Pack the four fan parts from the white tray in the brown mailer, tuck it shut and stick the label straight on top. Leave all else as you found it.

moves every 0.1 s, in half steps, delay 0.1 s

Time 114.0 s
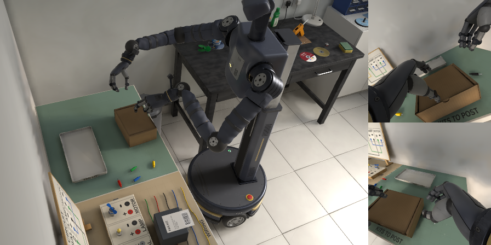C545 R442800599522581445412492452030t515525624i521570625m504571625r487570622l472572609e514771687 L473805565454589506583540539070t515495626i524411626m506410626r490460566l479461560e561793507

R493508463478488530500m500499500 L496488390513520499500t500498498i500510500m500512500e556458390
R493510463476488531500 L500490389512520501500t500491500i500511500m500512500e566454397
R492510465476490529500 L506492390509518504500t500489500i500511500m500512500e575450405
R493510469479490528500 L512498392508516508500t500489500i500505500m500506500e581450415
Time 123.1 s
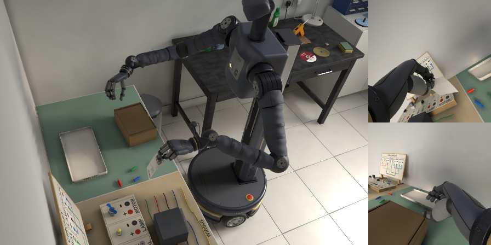C545 R438802586504568427430450449030t515524625i521569625m504570625r487570622l472572609e519786675 L495788486434569471564572528000t515458623i524449625m506447624r489457556l478458551e618795489

L450500603500496500500t501487495i498508496m499507496e419556563
L450500603t500492497i498506497m499505497e419550571
L450502605500498500500e421544578
L452502606500498500500m500505498e424536582
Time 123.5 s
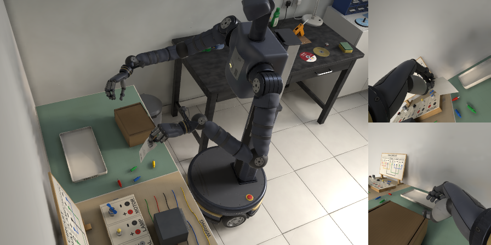C545 R438802586504568427430450449030t515524625i521569625m504570625r487570622l472572609e519786675 L484788509435569470563572529000t515458623i524449625m506447624r489457556l478458551e601806504

L452500604500498502500i498506498e428528585
L452500604500498502500e430520586
L452500604500498500500e428506569
L452502604500498500500e421488538
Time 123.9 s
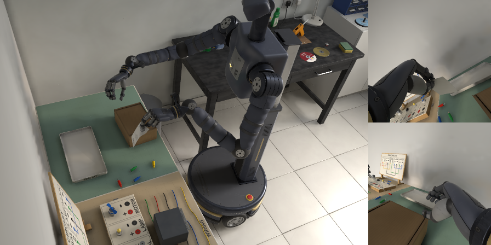C545 R438802586504568427430450449030t515524625i521569625m504570625r487570622l472572609e519786675 L474788531435569468562572530000t515458623i523449625m506447624r489457556l478459551e585810522

L454504604500498500500t500491497e415476518
L456508605500496500500t500489496i498507497m500506497e421476530
L461508602t501487495i498508496m500507496e437482557
L463508600502498500500t501486494i498509496m500508496e451486574
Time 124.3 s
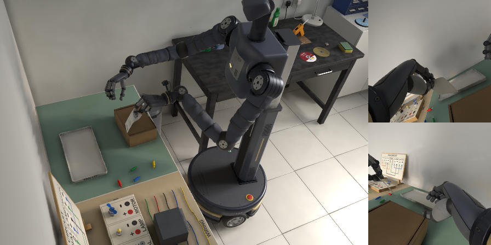C545 R438802586504568427430450449030t515524625i521569625m504570625r487570622l472572609e519786675 L465789553436569466561573532000t515458623i523449625m506447624r489457556l478458551e569806530

L469506585e459486560
L477506560t500492497i499506498m499505497e462482530
L488504532500500500500t500490497i498507498m499506497e471484507
L495502511t499491497
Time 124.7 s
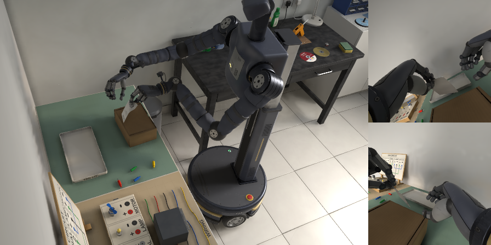C545 R438802586505568427430450449030t515524625i521569625m504570625r487570622l472572609e519786675 L460790567436569466560573533000t515458623i524449625m506447624r489457556l478459551e561802538

L500500502500500500500t500491497i498506498m500505498
Li499506497
hold
hold
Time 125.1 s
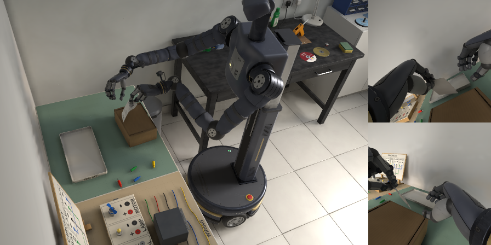C545 R438802586504568427430450449030t515524625i521569625m504570625r487570622l472572609e519786675 L460790567436569466560573533000t515458623i524450625m506447625r489457556l478459551e561802538

hold
L501500496
hold
hold
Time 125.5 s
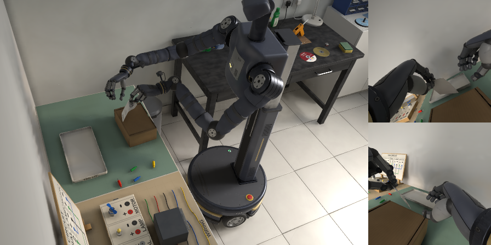C545 R438802586504568427430450449030t515524625i521569625m504570625r487570622l472572609e519786675 L460790567436569466560573533000t515458623i524450625m506447625r489457556l478459551e561802538

hold
R499500496507496498500 L501506502502492500500e494496507
R498502489514490495500 L501510502505484503500e486492513
R498504481520484493500 L501514504507476504500i498505498m499506497e478486523
R500506475527482490500 L499518504509470504500e472482530
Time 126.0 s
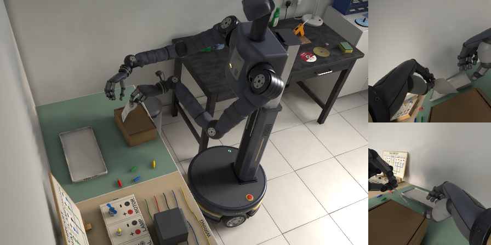C545 R438803585510573432431455443030t515524625i521569625m504570625r487570622l472572609e515782673 L460792567438569463557573539000t515458623i524450625m506447625r489457556l478459551e559801540

R501506471529480491500 L501518504509468506500e470478532
R503506472525482490500 L503524505507470506500t500490496i498506497m500507496e473478526
R510506467516490494500 L509528506502480507500t500488495i498508497m500508496e483484512
R515508465509496498500 L516532510500492508500t500490496i499507497m500507496e493494496
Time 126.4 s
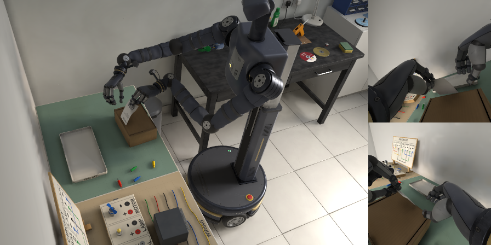C545 R439805579523583449437472427030t515524625i521569625m504570625r487570622l472572609e508774665 L460797568444568453543572554000t515458623i523449625m506447624r489457556l478458551e553797545

R519510464 L526534512498498508500t500492497i499506498m500506497e499500487
R522510460 L530532513496500509500e501500486
R525514455 L527534515494500509500t500491497i498505498e500500490
R526518451 L523538514494500509500e498500493
